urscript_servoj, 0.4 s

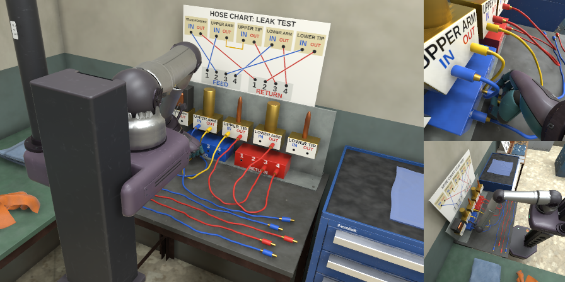R joints -11 91 27 62 90 -59 5, 636 149 24, 46 11 -88, -5 -99 -15, 2, tips 17 34 106, 18 58 107, 7 45 63, -10 43 56, -22 42 51. Torso joints 907. Base. Camera -553 -469 802, 80 36 -47, 44 -90 5
servoj([-0.1948, 1.5913, 0.4794, 1.0784, 1.5624, -1.0378, 0.0939])
rq_move(249)
set_thumb([0.017, 0.034, 0.106])
set_index([0.018, 0.058, 0.107])
set_middle([0.007, 0.045, 0.063])
set_ring([-0.010, 0.043, 0.056])
set_little([-0.022, 0.042, 0.051])
set_torso([0.907])
set_base([0.000, 0.000, 0.0000])

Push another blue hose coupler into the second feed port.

servoj([-0.1942, 1.5972, 0.4841, 1.0549, 1.5689, -1.0402, 0.0720])
rq_move(255)
set_thumb([0.020, 0.052, 0.096])
set_index([0.022, 0.040, 0.096])
set_middle([0.007, 0.045, 0.062])
set_ring([-0.011, 0.042, 0.056])
set_little([-0.021, 0.041, 0.051])
